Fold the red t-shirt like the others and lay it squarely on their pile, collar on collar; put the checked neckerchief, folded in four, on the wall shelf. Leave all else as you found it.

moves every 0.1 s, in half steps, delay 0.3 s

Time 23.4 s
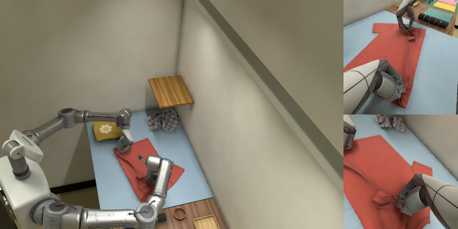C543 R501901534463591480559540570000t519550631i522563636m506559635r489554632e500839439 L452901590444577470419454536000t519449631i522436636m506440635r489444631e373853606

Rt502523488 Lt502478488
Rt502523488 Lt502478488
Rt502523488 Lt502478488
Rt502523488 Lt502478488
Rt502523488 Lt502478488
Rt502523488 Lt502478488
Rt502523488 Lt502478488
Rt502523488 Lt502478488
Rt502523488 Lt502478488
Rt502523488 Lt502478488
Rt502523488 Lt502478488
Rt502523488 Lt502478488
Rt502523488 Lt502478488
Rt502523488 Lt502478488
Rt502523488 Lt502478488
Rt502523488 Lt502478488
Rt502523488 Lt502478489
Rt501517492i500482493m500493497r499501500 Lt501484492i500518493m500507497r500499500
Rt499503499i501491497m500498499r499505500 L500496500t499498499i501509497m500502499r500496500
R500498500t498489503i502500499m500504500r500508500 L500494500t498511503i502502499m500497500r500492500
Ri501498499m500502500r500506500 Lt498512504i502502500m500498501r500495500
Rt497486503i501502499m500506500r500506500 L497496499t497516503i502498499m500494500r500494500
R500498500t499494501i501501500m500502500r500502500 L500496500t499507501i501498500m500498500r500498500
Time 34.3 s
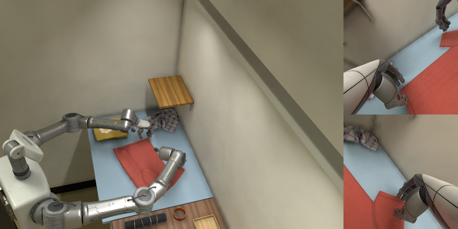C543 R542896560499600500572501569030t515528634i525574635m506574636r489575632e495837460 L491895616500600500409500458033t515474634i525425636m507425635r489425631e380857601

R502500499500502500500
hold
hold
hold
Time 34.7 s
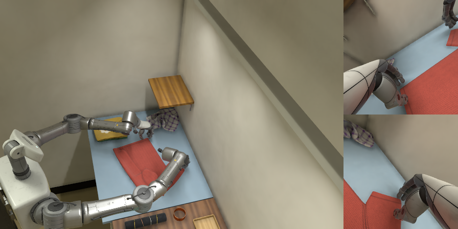C543 R546897560500600500574500567031t515527634i525574635m506575636r489575632e495838462 L492897616500600500412500452032t515473634i525425636m507425635r489425631e381858600

R498498496
R493496494i500499500m500499500r500499500 L497498499
R484492489 L497500499
R474488485t500501500i501500500r500498500 L497502499
R468488483t500506499i500498500m500498499 L497502499
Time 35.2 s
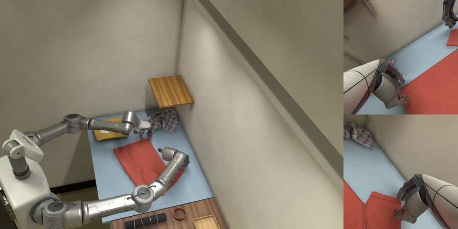C543 R545897560500600500574500567031t515527634i525574635m506575636r489575632e495837462 L492897616500600500412500453032t515473634i525425636m507425635r489425631e381858600

R465488481500502500500t500502500i500499500m500498500r500498500 L497502499
R462488478t500502500m500499500 L499504498
R458488475t500507498i499496499m500497499r500497500 L499504498
R455490474t500501500i500497500m500498500 L497504499
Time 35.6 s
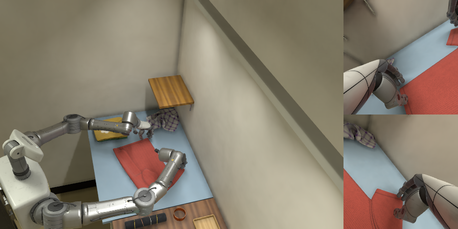C543 R541896557500600500574500567027t515530634i525573635m506573635r489573632e496836457 L492898616500600500412500453032t515473634i525425636m507425635r489425631e381858600

R449494470500502500500t500502500i500499500m500499500r500497500 L497504499
R441498465t500508498i500496499m500497499 L497506499
R434500460t500500501i500499500m500498500 L497506499
R428500456499500503500t500501500m500499500r500499500e504502461 L497504499
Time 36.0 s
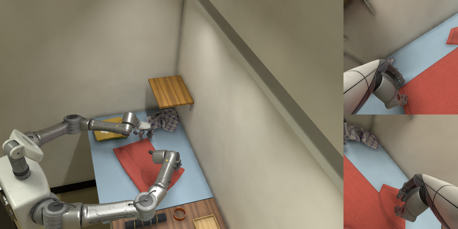C543 R532894552501600500575499566020t516533633i525570635m506570635r489570632e498833450 L492899616500600500412500453032t515473634i525425636m507425635r489425631e381859600

R425500455t500505499i500496500m500498500r500498500 L497504499
R425502455499502503500t500499500i500499500m500498500 L497506499
R431504459t499499500i500501500m500500501 L497508499
R442504464t500504499i500499499m500499499 L497506499
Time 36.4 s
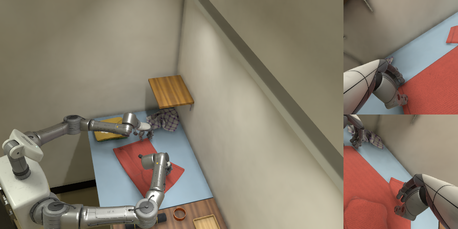C543 R518894543501600501576499565017t516535634i525569635m506569635r489569632e500831440 L492900616500600500412500453032t515473634i525425636m507425635r489425631e381860599

R457506473t500499501i500498501m500498500r500499500 L497504499
R470508483t500503500i500498500 L499504498
R480510489t500509497i499494498m500496499 L499504498
R486514493498500501500t500498500i501500500m500501500 L497504499
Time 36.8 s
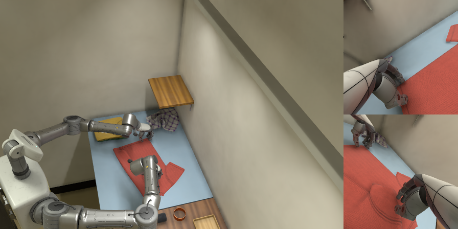C543 R505895535501600501576499565012t517539633i525567634m506567635r489567632e501830433 L492902616500600500412500453032t515473634i525425636m507425635r489425631e381860599

R491518495t499495501i501502501m500501500 L497504499
R491522495m500502501 L497504499
R494520496
R495518498 L497502499
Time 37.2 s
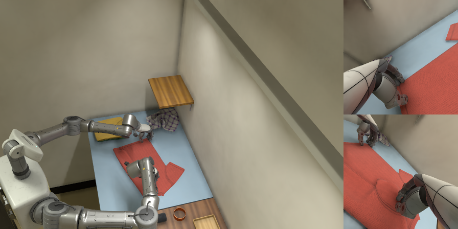C543 R501898532500600500576500565007t517541632i525564634m506565634r489566632e501831431 L492904616500600500412500453032t515473634i525425636m507425635r489425631e381861599

R495514498500502500500
R496506495
R495500494500504500500
R491498491500506500500
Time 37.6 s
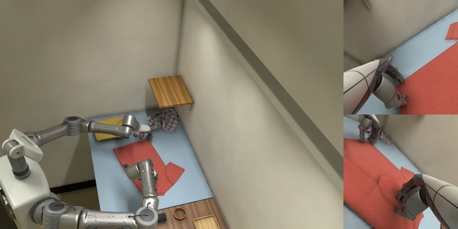C543 R500903532500600500577500564014t516535634i525566635m506566635r489566632e500834431 L492904616500600500412500453032t515473634i525425636m507425635r489425631e380861598

R490496492500506500500
R490496492500504500500 Lt500501500
R487498490500504500500
R489500490500506500500
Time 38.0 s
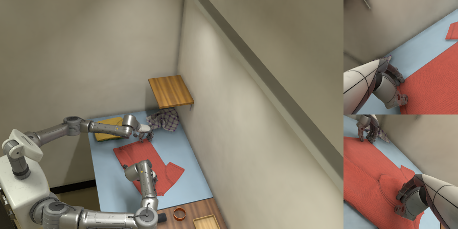C543 R499903530500600500579500562014t516535634i525566635m506566635r489566632e500834431 L492904616500600500412500453032t515473634i525425636m507425635r489425631e381861598

R490498492499506498500
R490498493
R494498496500502500500
hold
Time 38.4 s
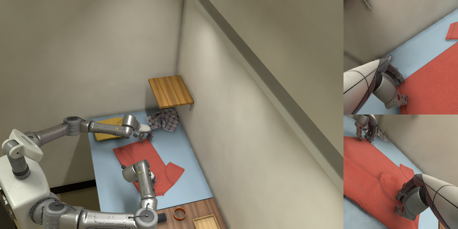C543 R497903528500600500581500559014t516535634i525566635m506566635r489566632e500834430 L492905616500600500412500453032t515473634i525425636m507425635r489425631e381861598

hold
R497498499
hold
R497498499497500503500
R500498500492502512500
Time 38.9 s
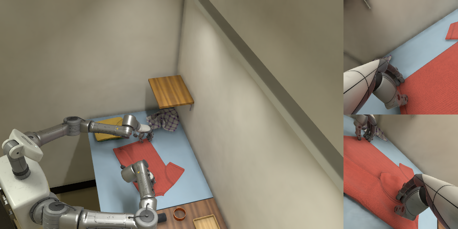C543 R497903528500600500582500558014t516535634i525566635m506566635r489566632e500834430 L492905616500600500412500453032t515473634i525425636m507425635r489425631e381861598

R500496500488502516500 Lt500501500
R498496501487502519500
R497498499489502516500
R496498495495504509500
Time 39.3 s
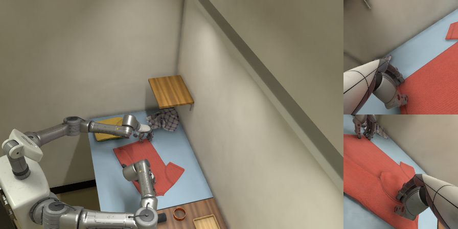C543 R496903528494600496582507557014t516535634i525566635m506566635r489566632e500834431 L492905616500600500412500453032t515473634i525425636m507425635r489425631e381862598

R495498494 Lt500501500
R493498494500504500500
R492500493 Li499500500
R492500493500504500500
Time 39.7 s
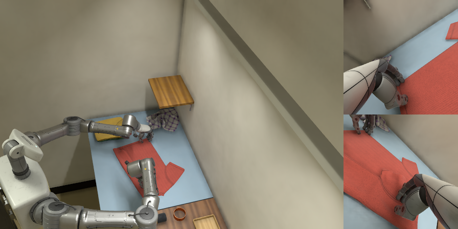C543 R496903527485598491582517554014t516535634i525566635m506566635r489566632e500834433 L492905616500600500412500453032t515473634i525425636m507425635r489425631e381861598

R491498491500504500500
R490498492500504500500
R489498490499504498500
R489498490499504498500 Lt500501501
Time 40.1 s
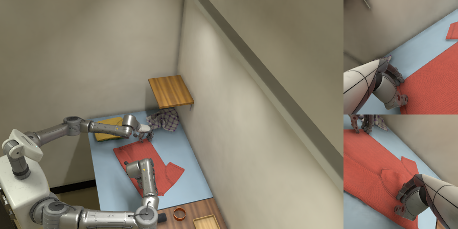C543 R494903525485598491584517552014t516535634i525566635m506566635r489566632e500834432 L492905616500600500412500453032t515473634i524425636m507425635r489425631e380862598

R490498492 Li501501500
hold
hold
Li500499500
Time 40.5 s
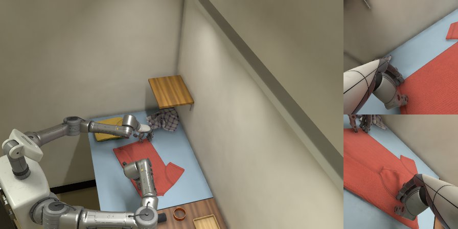C543 R493903524486599491585517550014t516535634i525566635m506566635r489566632e500833432 L492905616500600500412500453032t515473634i524425636m507425635r489425631e381862598

Li500499500
Lt500501500
hold
R496498502
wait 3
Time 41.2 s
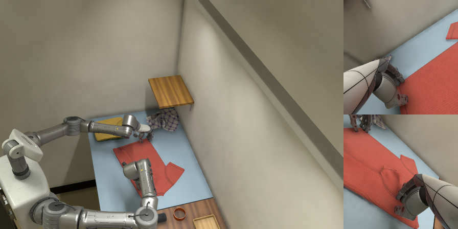C543 R492903523485599491585517550014t516535634i525566635m506566635r489566632e500833431 L492904616500600500412500453032t515473634i525425636m507425635r489425631e381861598

hold
R497498497499502503500
R493498494497504503500 Lt500502499
R492498493497506503500
R492498493499506503500
R491498491499504503500 Lt500501500
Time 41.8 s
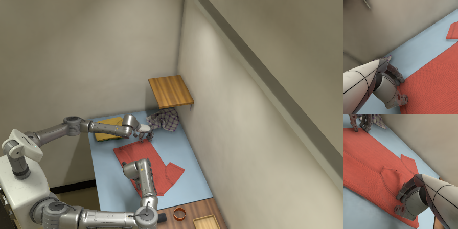C543 R491903523484598491586519548014t516535634i525566635m506566635r489566632e500833432 L492904616500600500412500453032t515473634i525425635m507425635r489425631e381861598

R491498491498504505500 Lt500498500i500502500m500501500r500503500
R492498493498504505500 Lt500494499i499504499m500502499r500506500
R493500494499504503500 Lt501489498i499507498m500503499
R492498493499504503500 Lt500491499r500504500
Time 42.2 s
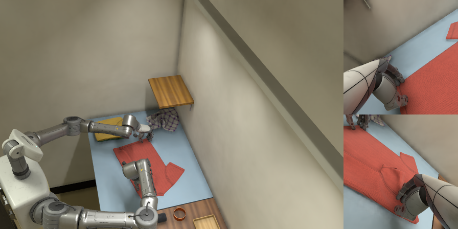C543 R490903522482598490587521545014t516535634i525566635m506566635r489566632e500833431 L492905616500600500412500453033t515474633i525425635m507425635r489425631e380862598

R491498491497506503500 Lt500496500i500502500
R491498491497506503500 Lt499501501r500502500
R492498493497504503500 Lt499503501m500501501r500502500
R492498493497504503500 Lt499503501r500503500
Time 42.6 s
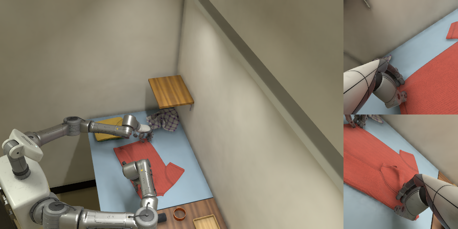C543 R489903520478597490587524542014t516535634i525566635m506566635r489566632e500833431 L492905616500600500412500453019t516465632i524432634m507428634r489431631e380862598

R493498494499504503500 Lm500502501
R496498495 Li500500501r500502500
hold
R497498499 Lr500501500
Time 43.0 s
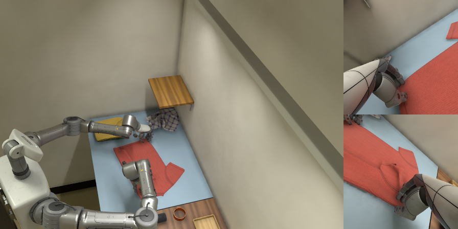C543 R487903518475596489588527538014t516535634i525566635m506566635r489566632e500833430 L492905616500600500412500453021t516468634i524431634m507429635r489434631e380862598

Lm500501500r500502500
hold
R497500499 Li501500500
hold
R497500499500502500500
hold
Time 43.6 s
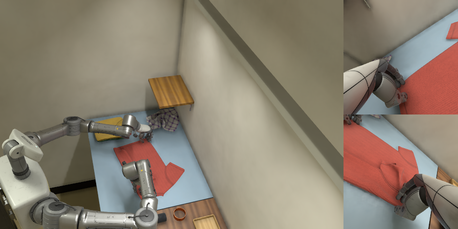C543 R487902518475596489588527538014t516535634i525566635m506566635r489566632e500834430 L492905616500600500412500453020t516468634i524432635m507431635r489437631e380862598

R497500497500502500500i499499500
R494500496500504500500
R490498493500504500500
R490498492500504500500
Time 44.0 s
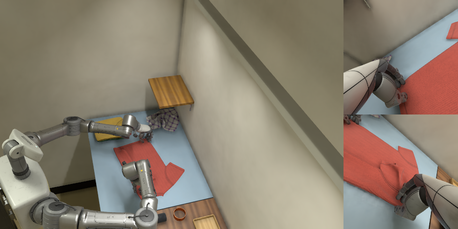C543 R487903518475596490589527537014t516535634i525566635m506566635r489566632e500834430 L492905616500600500412500453020t516468634i525432635m507431635r489437631e380862598

R489498490500504500500
R487498490500504500500
hold
hold
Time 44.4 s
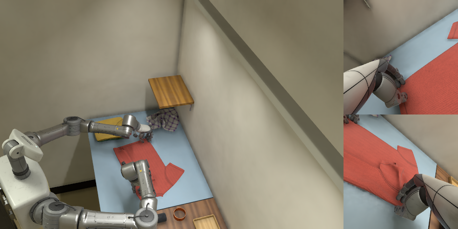C543 R486903517475596490590527535014t516535634i524565635m506566635r489566632e500834430 L492905616500600500412500453020t516468634i525432635m507431635r489437631e380862598

Ri501501500
hold
hold
R497492499
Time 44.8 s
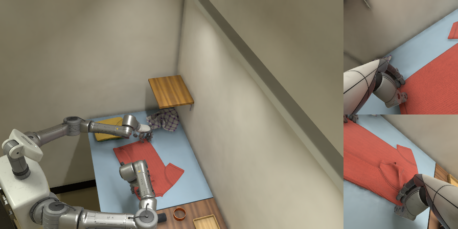C543 R484903516474596491590527533014t516535634i525566635m506566635r489566632e500834429 L492905616500600500412500453020t516468634i525432635m507431635r489437631e380862598

R497486499501500497500
R497482499
R498480501501498497500
R498480501500498496500
R499480503502498495500
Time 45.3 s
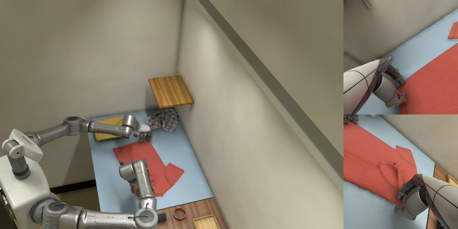C543 R484901516475597491591526533014t516535634i525566635m506566635r489566632e500833429 L492905616500600500412500453020t516468634i525432635m507431635r489437631e380862598

R500482504504498494500
R504484509503496492500i500499500m500499500r500499500
R516486526504494489500t500502500i499498500
R530488542504494489500t500507498i499496499m500498499
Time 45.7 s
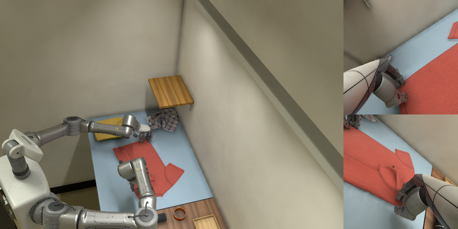C543 R484897516478597492591523535014t516535634i525566635m506566635r489566632e501831429 L492905616500600500412500453020t516468634i525432635m507431635r489437631e380862598

R542490556506494489500t500499500i499500500m501500500
R550490563507492486500t500502500i500498500m500499500r500499500
R554490566507492486500t499497502i500501501
R549492561507492486500t499500500i500499500
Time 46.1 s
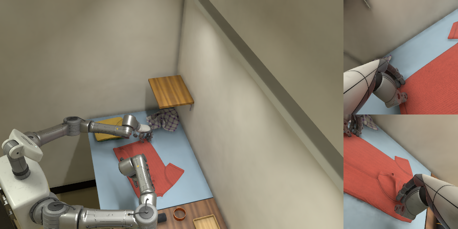C543 R490895523486599494591516539009t517539633i524563635m506565635r489565632e501829432 L492905616500600500412500453020t516468634i525432635m507431635r489437631e380862598

R539494548507492486500t500506498i500496498m500497499
R528498533507494486500t500501500i501500500m500499500
R517504519t500499501
R509510509m500501501
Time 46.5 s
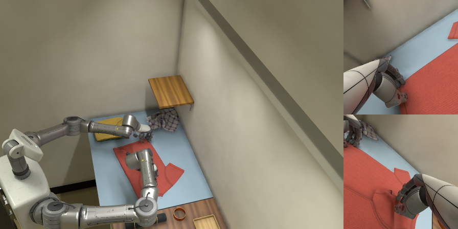C543 R502893538496600498589504546008t517538634i524562635m506564635r489564632e500829442 L492905616500600500412500453020t516468634i525432635m507431635r489437631e380862598

R504516505i500501500
R503522503
R501526502
R500526500
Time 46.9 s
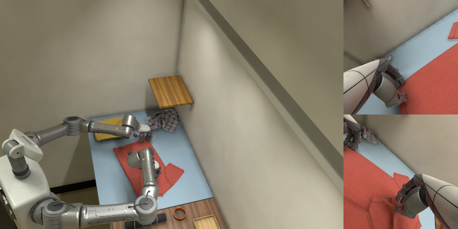C543 R505895541500600500588501547009t516538635i525563635m507563635r489564632e500830444 L492905616500600500412500453020t516468634i525432635m507431635r489437631e380862599

R500524500
R498520501
R497512499
hold
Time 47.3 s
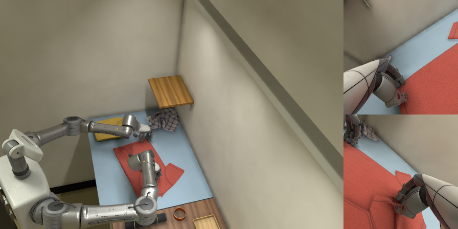C543 R506901541500600500588500547010t516537635i525564635m507564635r489564632e499833444 L492905616500600500412500453020t516468634i525432635m507431635r489437631e380862599

hold
hold
hold
R498500501
hold
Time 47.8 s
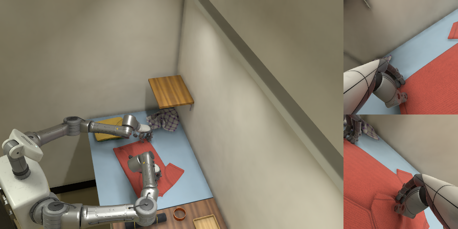C543 R505903541500600500588500547010t516537635i525564635m507564635r489564632e499835445 L492905616500600500412500453020t516468634i525432635m507431635r489437631e380862599

R499502498
R499502498
hold
hold
R497490499
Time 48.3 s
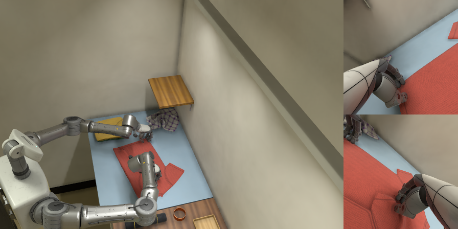C543 R506903541500600500588500547010t516537635i525564635m507564635r489564632e499835445 L492905616500600500412500453020t516468634i525432635m507431635r489437631e380862599

R497478499
R499470498
R499470498
R498472501500498500500
R501476502t500499500i500501500m500501500r500501500
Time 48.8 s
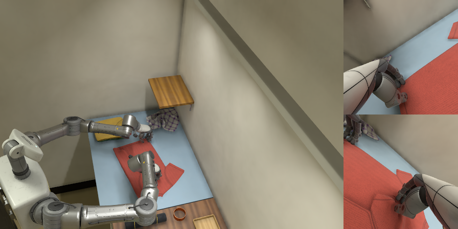C543 R505902541500600500588500547010t516537635i525564635m507564635r489564632e499834445 L492905616500600500412500453020t516468634i525432635m507431635r489437631e380862599

R511480504500496500500t500498500i500502500m500502500r500502500
R524484509500492500500t500499500i500501500m500501500r500501500
R543488518500490500500t499497500i500503500m500503500r500503500
R557490525500488500500t500499500i500501500m500501500r500501500
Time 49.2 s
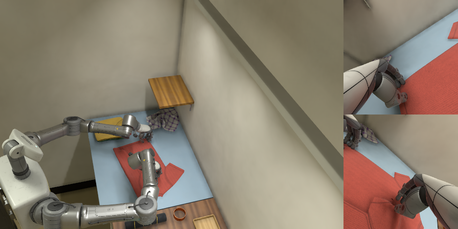C543 R506896542500600500588500548011t516537635i525564635m507564635r489565632e500830444 L492905616500600500412500453020t516468634i525432635m507431635r489437631e380862599

R568492529502488499500t499496500i500504500m500504500r500504500
R573492531502490499500t500499500i500501500m500501500r500501500
R570494530502490499500t499496500i500504500m500504500r500504500
R562496527501490497500t500499500i500501500m500501500r500501500
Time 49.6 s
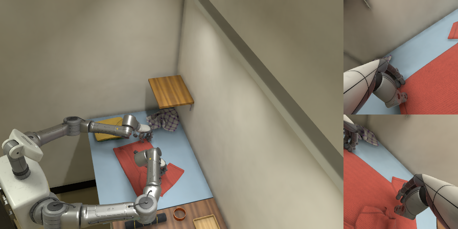C543 R514894545500600499585501553015t516535635i525567635m507566635r489567632e499830445 L492905616500600501412500453020t516468634i525432635m507431635r489437631e380862599

R553502520501490497500t499496500i500504500m500504500r500504500
R545506517502492499500t500499500i500501500m500501500r500501500
R540512517502494499500t499496500i500503501m500504500r500503500
R538514516501494497500t500499500i500500501m500501500r499500500
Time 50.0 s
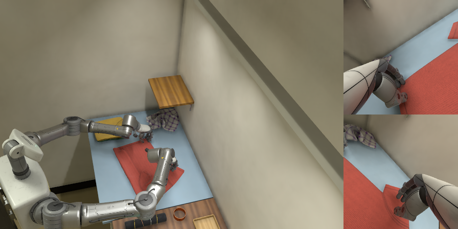C543 R529893552499600499580501560022t515532635i525570635m507570635r489570632e498831450 L492905616500600501412500453020t516468634i525432635m507431635r489437631e380862599

R530516513501494497500t500497500i500503500m500503500r500503500
R526516510502496499500t500500499i500500499m500500499r500500499
R522516510502496499500t500498500i500502500m500502500r500502500
R517514508
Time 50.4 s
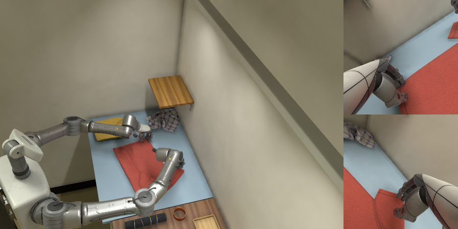C543 R539895556500600499577501564027t515529635i525572636m507573635r489573632e497834456 L492905616500600501412500453020t516468634i525432635m507431635r489437631e380862599

R509506505502498499500
hold
R497498499
hold
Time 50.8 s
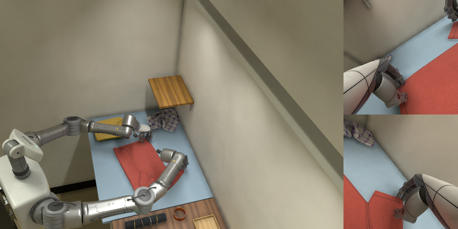C543 R544899558500600500575501567030t515527634i525574636m507574635r488574631e495838460 L492905616500600501412500453020t516468634i525432635m507431635r489437631e380862599

R497500499
R497504499
R498508501
R498512501
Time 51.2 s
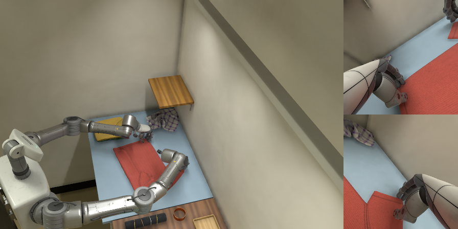C543 R545899559500600500574500567031t515527635i525574636m507575635r488575632e495838460 L492905616500600500412500453020t516468634i525432635m507431635r489437631e380862599

R498514501
R500514500
R500514500
R500512500
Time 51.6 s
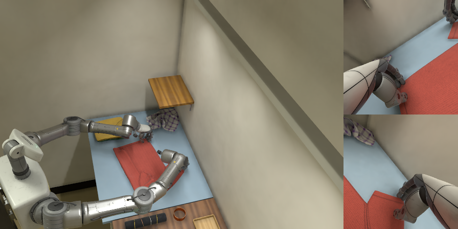C543 R545901559500600500574500567031t515527635i525574636m507575635r488575632e495839461 L492905616500600500412500453020t516468634i525432635m507431635r489437631e380862599

R498508501
R498504501
R497504499i500501500
Ri500502500
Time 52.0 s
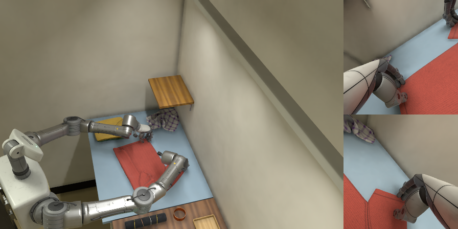C543 R545904559500600500574500567031t515527635i525574636m507575635r488575632e494841462 L492905616500600500412500453020t516468634i525432635m507431635r489437631e380862599

hold
Rt500500499
Rt500502500i499500500m500498500r500499500 Lt500501500
R494504496m500499500 L497500499t500502500i500499500m500499500r500496500
R493502494t501508498i500496499m500498499r500495500 L497500497t500501500i500498500r500494500
R493502494t502518496i500491498m500496499r500494500 L494500496t500501501m500498500r500493500
R493502494t503526491i499485496m500493498 L494500496t500498501i499500500m500501500r500497500
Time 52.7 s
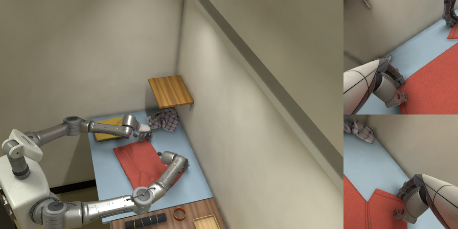C543 R545904560500600500574500567030t515527634i525573635m507574635r488574632e494841462 L492905616500600500412500453021t515468634i525432635m507431635r489437631e380862599

R493502494t503528489i498485495m500492497 L492498497t500496499i499503499r500503500
R493500494t501520491i499488496m500492498r500497500 L492500497t501488497i499508499m500505499r500506500
R493498494t500514494r500497500 L494500496t502480494i499512497m500507498r500506500
R492498493t500514494i499488497m500496500r500496500 L494498496t502474490i499515495m499509497
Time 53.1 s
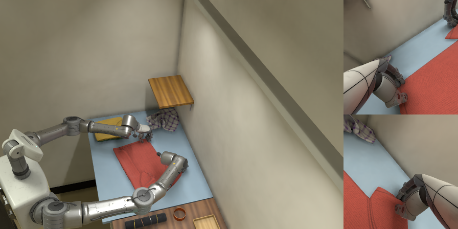C543 R544905559500600500574500567007t518543631i524565633m507569634r488569632e494841461 L491905616500600500412500453022t515469634i525430635m507430635r489430631e380862599

R493498494t500514494i498487496m499496499r500496500 L494498496t502479491i499513495m499508497r500503500
R493500494t501516493i498486495m499495499r500496500 L494498496t501481491i498512495m500507498r500503500
R493500494t501516493i498486495r500497500 L494498496t501482492r500503500
R493500494t501518492i498485495m500495499r500498500 L494498496t501480491i498515495m500504499r500503500
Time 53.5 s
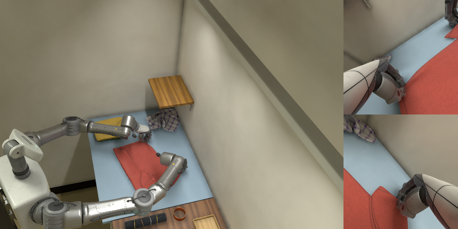C543 R544905558500600500574500567000t519550629i525563633m507563633r488565632e495841459 L490905615500600500412500453000t518454631i524439633m506437634r489436631e379862599

R493500494t501518491i498483494r500498500 L494498496t501480490i498516494m500505498r500503500
R493500494t501519490m500494498r500498500e499512503 L494498496t502479490i498517494m500506498
R493500494t501520490i497483493r500498500 L494498496t502479490i497517493r500502500
R493500494t501520490m500494498r500498500 L495498498t502478490m499506498r500502500
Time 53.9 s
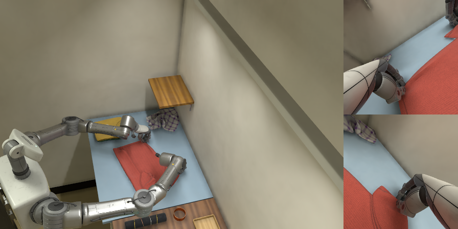C543 R542905557500600500574500567000t519550630i525563634m506561633r488561632e496840458 L489905615500600501412500453000t518452631i525439634m506441633r489440631e377863600

Rt501520490i497483493 Lt502478489i497518492m499507497
Rt502520490 L497500499t502478489
Rt502520490i497482493m500494497r500499500 Lt502478488i498519492r500501500
Rt502521489m500493497 Lt502478489
